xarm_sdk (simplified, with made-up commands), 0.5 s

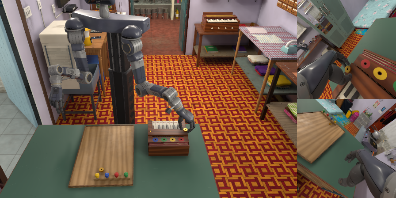R 440 -118 998, 0 0 -100, 86 50 0, 64, tips 15 7 125, 24 86 125, 6 86 125, -10 40 66, -22 39 59. L 266 636 940, 1 0 -100, 1 -100 0, 29, tips 15 -25 124, 23 -69 125, 7 -69 126, -10 -40 66, -21 -39 59. Base. Camera 1338 856 1890, -76 -32 -56, -39 92 0
right.set_servo_cartesian([439.6, -118.0, 997.9, -180.0, 0.0, 120.2])
right.set_gripper_position(565)
right.move_thumb(15.2, 7.3, 124.5)
right.move_index(23.7, 86.1, 125.5)
right.move_middle(6.5, 86.2, 125.4)
right.move_ring(-10.0, 40.0, 65.6)
right.move_little(-21.7, 39.4, 59.3)
left.set_servo_cartesian([266.2, 635.9, 940.1, 179.7, -0.6, 0.3])
left.set_gripper_position(256)
left.move_thumb(14.6, -25.0, 124.3)
left.move_index(23.3, -69.0, 125.0)
left.move_middle(6.5, -68.7, 125.6)
left.move_ring(-10.0, -40.1, 65.8)
left.move_little(-21.4, -38.7, 59.4)
base.move(0.0, 0.0, 0.0)

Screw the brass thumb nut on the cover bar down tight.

right.set_servo_cartesian([439.8, -117.8, 997.7, -180.0, 0.0, 120.2])
right.set_gripper_position(567)
right.move_thumb(15.2, 7.6, 124.5)
right.move_index(23.7, 86.0, 125.5)
right.move_middle(6.4, 86.3, 125.4)
right.move_ring(-10.1, 40.0, 65.4)
right.move_little(-21.4, 39.5, 59.3)
left.set_servo_cartesian([267.6, 638.8, 939.5, 179.9, -0.2, 58.2])
left.move_thumb(14.7, -24.7, 124.3)
left.move_index(23.3, -69.1, 125.0)
left.move_ring(-10.0, -40.9, 66.0)
left.move_little(-20.5, -38.4, 59.1)
base.move(-0.1, 0.0, 0.0)
